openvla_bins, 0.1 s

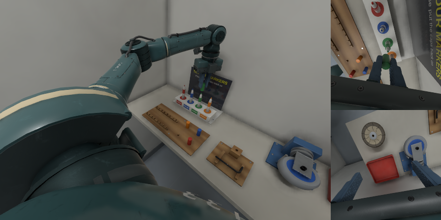R 501 121 182, 0 75 66, -62 -52 59, 110. L 182 -122 596, 0 76 65, 97 -15 19, 17. Base. Head 51 41. Camera 477, 0 -75 -66

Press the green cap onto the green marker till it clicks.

128 128 128 128 128 128 255 128 128 128 128 128 128 0 128 128 128 128 128
